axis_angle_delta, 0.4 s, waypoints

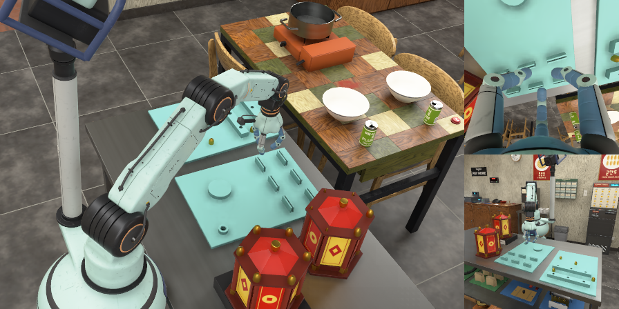R 581 266 977, 2 0 -100, 76 65 1, 38, tips 0 -27 146, 23 14 146, -23 14 146. Base. Camera -205 -809 2186, 38 62 -69, 89 -46 8

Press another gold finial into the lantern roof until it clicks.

position: -4.9 12.8 -4.7; rotation: 0.74 0.67 -0.09 0.7; gripper: 3.8; thumb: 0.0 0.0 0.0; index: 0.0 0.0 0.0; middle: 0.0 0.0 0.0
base: 0.0 0.0 0.0
